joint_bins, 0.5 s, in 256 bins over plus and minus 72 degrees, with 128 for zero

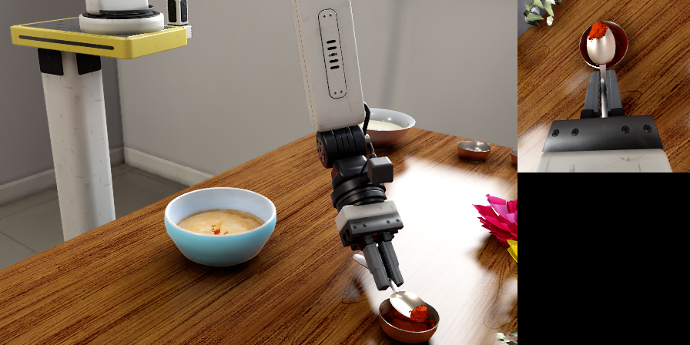R joints 7 72 95 -135 42 -10, 631 -154 37, 57 -55 -61, -70 -71 -2, 7. Camera 766 -730 404, -44 81 -38, 88 48 1

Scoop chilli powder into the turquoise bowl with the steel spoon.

127 128 130 125 135 133 0
